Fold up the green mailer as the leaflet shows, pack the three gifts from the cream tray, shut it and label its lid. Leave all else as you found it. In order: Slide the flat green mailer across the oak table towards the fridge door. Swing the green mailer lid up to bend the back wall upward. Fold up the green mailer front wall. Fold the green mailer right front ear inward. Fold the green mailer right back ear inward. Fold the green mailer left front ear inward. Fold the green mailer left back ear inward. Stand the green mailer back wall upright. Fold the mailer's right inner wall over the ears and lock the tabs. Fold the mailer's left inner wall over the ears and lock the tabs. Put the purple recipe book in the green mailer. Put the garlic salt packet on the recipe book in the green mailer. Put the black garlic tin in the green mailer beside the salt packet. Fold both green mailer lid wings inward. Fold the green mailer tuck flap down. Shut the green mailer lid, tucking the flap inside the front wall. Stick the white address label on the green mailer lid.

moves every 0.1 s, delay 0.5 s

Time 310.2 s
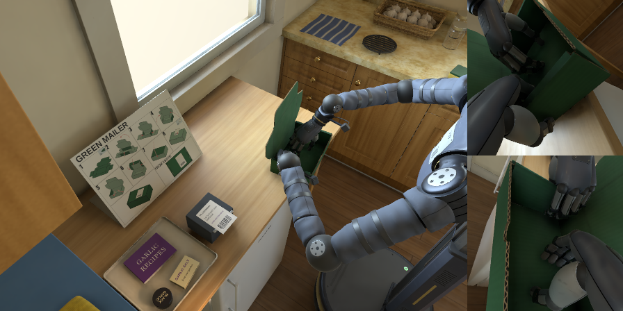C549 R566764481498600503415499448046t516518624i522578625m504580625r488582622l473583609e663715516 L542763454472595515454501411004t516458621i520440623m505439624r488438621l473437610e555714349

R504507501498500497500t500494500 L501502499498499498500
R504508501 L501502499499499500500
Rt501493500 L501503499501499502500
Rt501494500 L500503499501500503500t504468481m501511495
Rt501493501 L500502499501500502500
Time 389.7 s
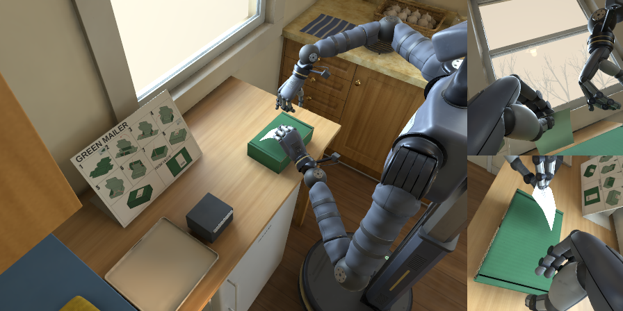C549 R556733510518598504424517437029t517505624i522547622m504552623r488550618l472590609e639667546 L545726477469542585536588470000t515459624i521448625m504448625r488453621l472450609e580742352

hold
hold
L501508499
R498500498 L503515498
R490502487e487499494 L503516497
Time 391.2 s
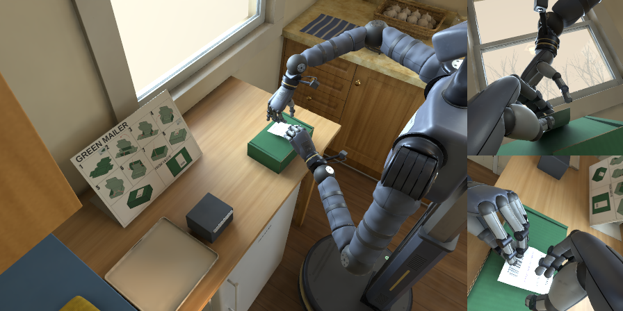C549 R545739496520598504425518436029t517505624i522547622m504552623r488550618l472590609e624670538 L555742486470541586538588472000t515459624i521448625m504448625r488453621l472450609e588745358

R500500501
R500499501
R500499501
hold
hold
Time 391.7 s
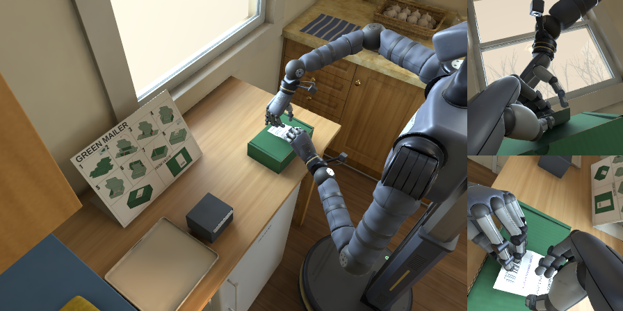C549 R544741496519598504425517436029t517505624i522547622m504552623r488550618l472590609e624670538 L555743486470541586538588472000t515459624i521448625m504448625r488453621l472450609e587745358

R500508500
R500516500
R500517500
R500513500
R500511499
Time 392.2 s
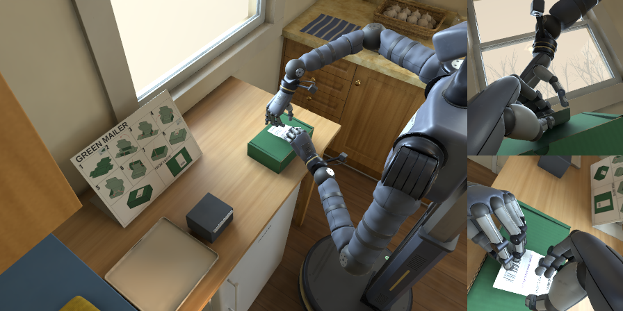C549 R544740496519598504425517436029t517505624i522547622m504552623r488550618l472590609e624670538 L555743486470541586538588471000t515459624i521448625m504448625r488453621l472450609e587745358

R501512500
R502511501i501503502 Lt501491497i499508497m501502499l500501500
Rm500504503
Ri501506503r500502502
Ri501507503
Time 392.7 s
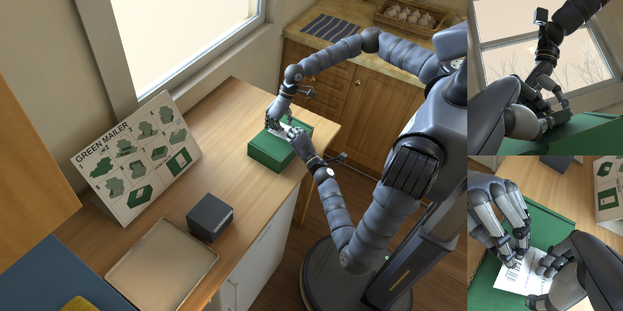C549 R544746496519598504425517436027t517505624i521545622m504550622r488550618l472590609e623674537 L555743486470541586538588471000t515459624i521448625m504448625r488453621l472450609e587745358

R503509501r500503503 Lt501493498i500505498m500501500
Ri501506503m499505503r500504503 Lt500498499i500502499
Rr499505503 Lt500501500i500499500m500499500r500499500l500499500
Rr499507504 Lt500502500i500498500m500498500r500497500l500497500
Rr498508504 Lt501503500i500496500m500496500r500496500l500496500
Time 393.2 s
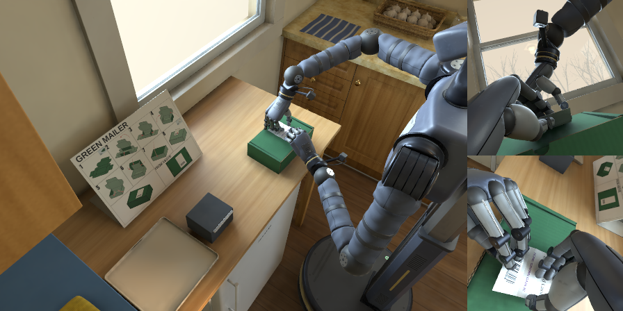C549 R543747496518598504425517436024t517505624i521542620m505547620r488549618l472590609e623675537 L555743486469541586538588471000t515460624i520448625m505448625r488453621l472451609e587745358

Rr498509504 Lt501503500i500495500m500495500r500495500l499495500
Rr498510504 Lt501506499i500492500m500492500r500489500l500487500
Rr498510504 Lt502506499r499489501l500489500
Rr498511504 Lt502505499l501493500
Rr499511504 Ll500497500
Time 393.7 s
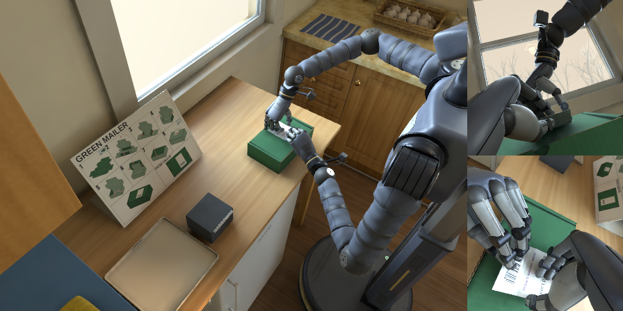C549 R544747496518598505425517436025t517505624i521543620m504547620r488549618l472590609e623675537 L555742486469541586537588472001t514463625i521447625m505447625r488451621l472450609e587745358

L500500500t502501500r500498500l500498500
Rr500510505
Ri501504502m500503502r500509505 L501499499t502499500
Rr500507504 L503499498t502498500
Rr499505504 L504499496t503497500
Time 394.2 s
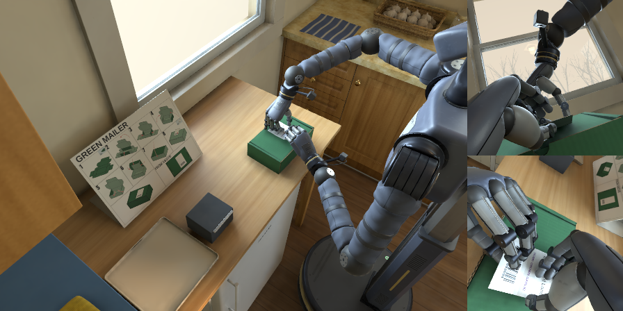C549 R544747496518598505424517437025t517505624i521543621m504548620r488550618l472590609e623675537 L555742486469541586537588472018t514471624i521439625m505439625r488439622l472437609e587745358

Rr499504504 L507497494t503496500
Rr498504504 L511494491t503495500
L516491487
Rr497508504 L518487484t505495499
Rr497512505 L516482478e517495478
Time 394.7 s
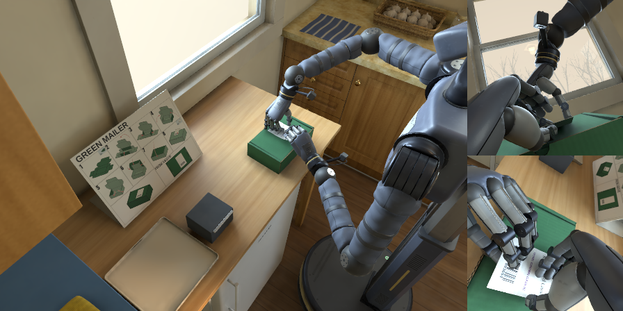C549 R544747496518598504424516437025t517505624i521543621m504548620r489551618l472590609e623675537 L556742486469541586537588472019t514473624i521438625m505439625r488437622l472435609e588745357

Rr497514505 L509481476t500499500e513493477
Ri500503501r499513504 L503488486t498501500e507495485
Rm500503502r500513504 L499496496e502498495
Rr502513504
Rr502513505
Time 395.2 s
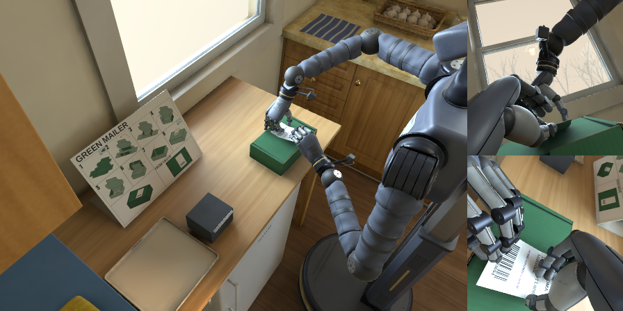C549 R544747496518598505425517436025t517505624i521544621m504547620r488548618l472590609e623675537 L563738479469541586537588472014t517468624i521438625m505439625r488437622l472435609e595744350

Rr501512505
Rr499508505
Rr497505504 L498502501
Ri501502501r497503504 L497502502
Rr497501503
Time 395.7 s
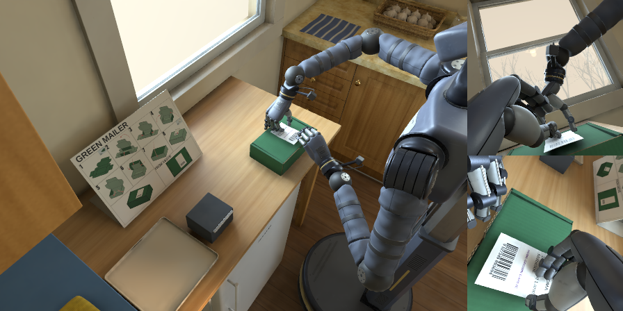C549 R544747496518598505424516437026t517505624i521544621m505548620r489551617l472590609e623675537 L565733474470541586537588471015t516468624i521438625m505439625r488437622l472435609e597743346

Rm499503503r497501503 L498501502
hold
Rm499504503r499505504
R502506503r501508504 L493498495t499507500i500493500m499492500r500493500l500493500
R503498503m500505503r501510504 L479493480t499515500i500485500m499485500r500486500l500488500
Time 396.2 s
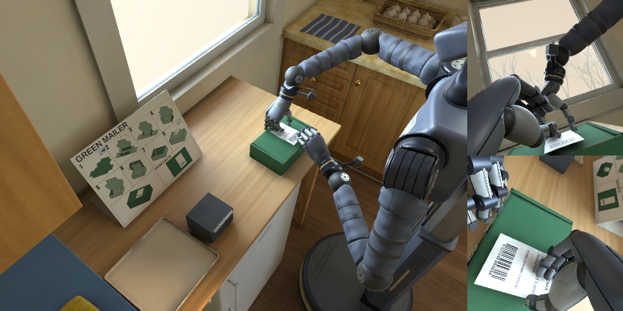C549 R544747495517598505425516436025t517505624i521544621m505547620r488549618l472590609e623675537 L564734474469541586537588472015t516468624i521438625m505439625r488437622l472435609e596743347

R505492500499501499500i500501501r501511504e503491503 L466488466r500486500l500488500
R507487493499502499500i500501501m500501501r502509502 L461486460t500509500l500491500
R512486488r501500499 L461485459
R519491483r500494497 L462485459
R524496480r499492497 L462485460
R525498480 L462486461
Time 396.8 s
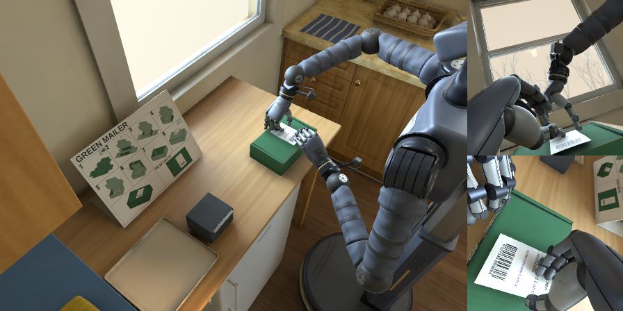C549 R544746496518598505425517436028t517505624i522546622m504550622r488553620l472590609e624673538 L558732469470541586538588471033t515477624i521429625m504429625r488428622l472427610e591739339

R521501483 L468488467
R512506490 L482494482
R504511496e498501499 L495499495
R501513500e498503499
R500513501
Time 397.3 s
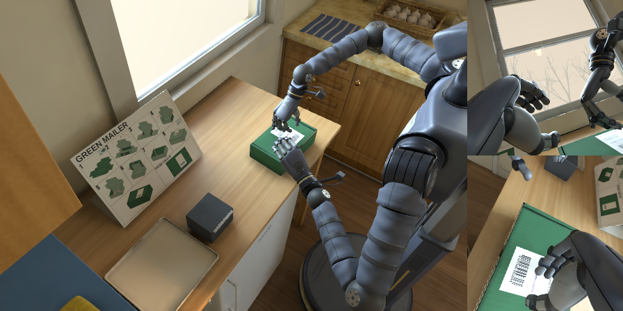C549 R553741488519598504424517438028t517505624i522547622m504550623r489552619l473590609e628668541 L538724447470541586537588471044t515483624i521423625m504424625r488422622l472421610e574718318

R500512500
R500510500
hold
Ri500502501m500504502r499500500
R502507502i500503501r499501501
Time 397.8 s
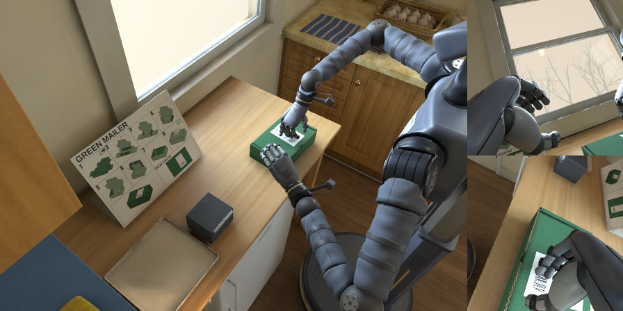C549 R558746485519598504424517438028t517505624i522547622m504550623r488551619l472590609e628670541 L531721440470541586538588472044t515483624i521423625m504424625r488422622l472421610e571712315

hold
Rr499502502
Ri501503502r500503502
Rr500504502
Rr500505503
Rr500506503 L500500501
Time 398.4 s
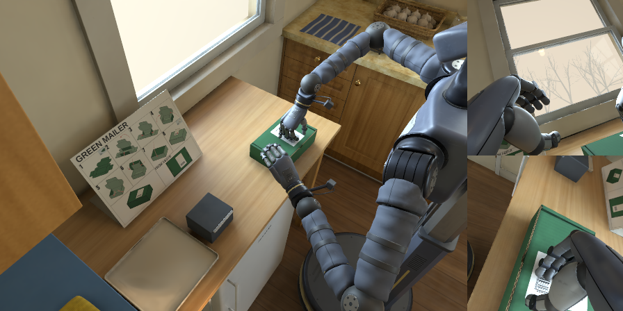C549 R557748484518598503424516437026t517505624i521545621m504547620r488549618l472589609e628671541 L531721440469541586538588472044t515483624i521423625m504424625r488422622l472421610e571712315

Rr500507503
hold
Rm499503502r499508503 L499500501
Ri501504501
R502506502i500503501m500502502r499506503l500501500 Lt500502500i500498500m500498500r500498500l500498500
R501497502i500501501m500501501r500502501l500499500 Lt500510500i500489500m500489500r500490500l500490499
R501485502i500500501m500501500r501500500l500501500 Lt500519500i500481500m500481500r500482500l501486498
R505475507499502501500t500498500i500502500m500502500r500501499l500502499 Lt501524499i500479500m500475500r500480500l501483495
R511471514499504504500t499492500i501517501m500521502r499521502l499512496 Lt501526495i500475495m501476497r500474496l500482491
R520475524498506507500t499485500i502534503m500534504r499530503l500515493e541486517 Lt501523493i500474490m501474491r500477493l499476484
R527481533497509509500t499481497i501543503m500539503r499536503l498522489 Lt499524488i500476486m500473484r500473486l497475481
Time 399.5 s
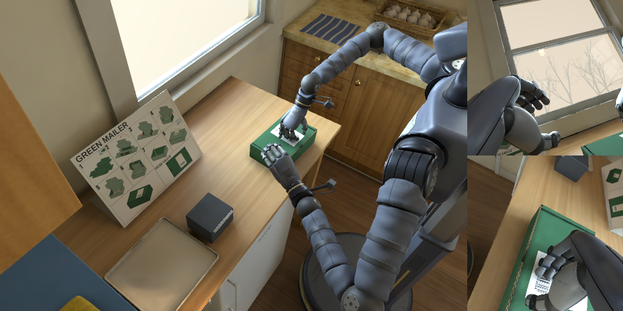C549 R557747484518598504424517438027t517505624i521546622m504549621r488551618l472590609e628670541 L531721440469541586538588472046t515484624i521422625m504423625r488421622l472420610e571712315

R530485538497510510500t499480493i499541501m500535502r500530502l499525482 L501500501t497521486i500480486m500481487r500483488l496479481
R530487539497510510500t500479489i498535494m500528498r500528497l497524480 Lt498513490i500488490m500488491
R530486538497510510500t497479486i498529489m500528492r500531490 Lt501506493r500493494l499496495
R530486537497510510500t498485488i499526484m500528485r500532482 Lt502502497m500498498l499498497
R530486537497510510500t500492492m500520487l499504495
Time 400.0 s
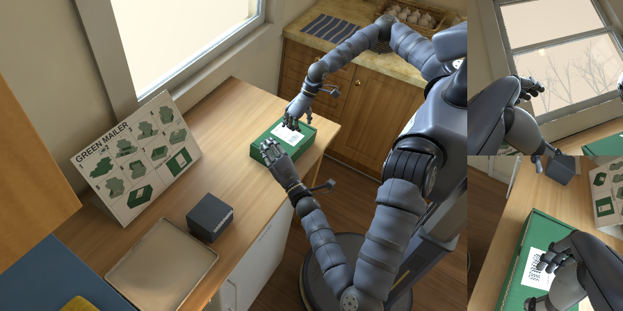C549 R563735492512599501419510443062t516494624i523569625m504574625r488575621l473597606e645664548 L531721440469541586538588472096t516518620i521386619m504386620r487387617l473391599e571711315

R529486537498510510500i500512491m500512491r500512491 Lr500499499
R520490526499507506500m500506495r500504497
R508497510499503502500
Ri500501499
hold
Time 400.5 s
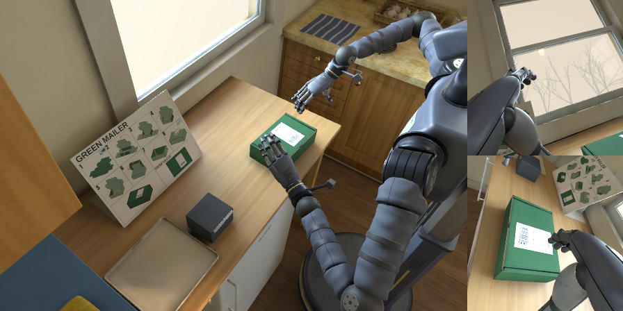C549 R578728512492600495409490459096t514465608i521621614m504621616r488623610l470623586e681666549 L531721440470541586538588472096t515536607i521371607m504370608r487369605l470377586e571711315

hold
hold
L502499500
R501500500 L502499499
hold
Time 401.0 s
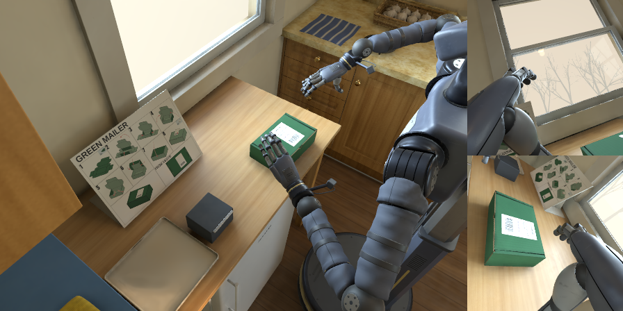C549 R585724521483598494407482467096t516464606i521630607m504630608r488630605l470624585e691667547 L531721440469541586538588472096t515536606i521370607m504370608r487369604l470377586e571711315

hold
hold
hold
hold
hold
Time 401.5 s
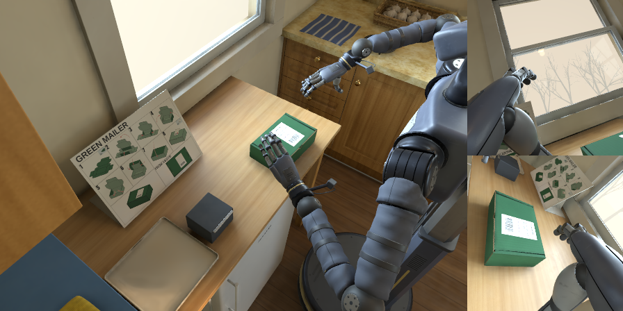C549 R585724521484598494407482467096t516464606i521630607m504630608r488630605l470624585e691667547 L532721440469541586538588472096t515536606i521370607m504370608r487369604l470377586e571711315

hold
hold
hold
hold
hold
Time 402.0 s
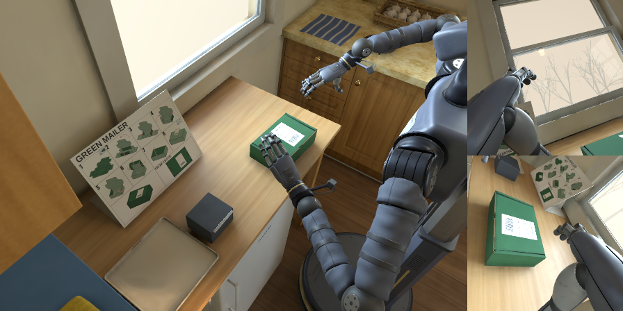C549 R585724521484598494407482467096t516464606i521630607m504630608r488630605l470624585e691667547 L532721440469541586538588472096t515536606i521370607m504370608r487369604l470377586e571711315

hold
hold
hold
hold
hold
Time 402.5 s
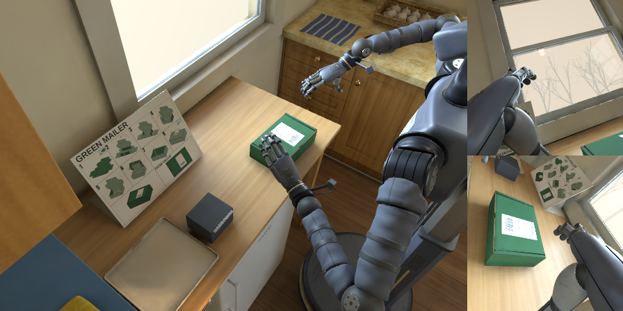C549 R585724521484598494407482467096t516464606i521630607m504630608r488630605l470624585e691667547 L532721440469541586538588472096t515536606i521370607m504370608r487369604l470377586e571711315

done
